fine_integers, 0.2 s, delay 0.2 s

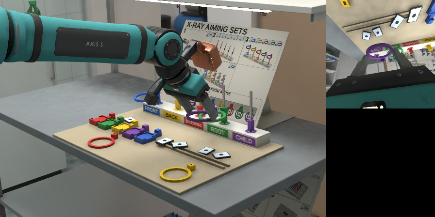R 611 208 123, 53 21 -82, -38 92 0, 73. Camera 92 -961 545, 32 90 -31, 94 -35 -4
61063,20785,12300,-4933,24950,1512,7284

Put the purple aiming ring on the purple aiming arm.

69837,20778,16537,-4607,24975,1494,6482
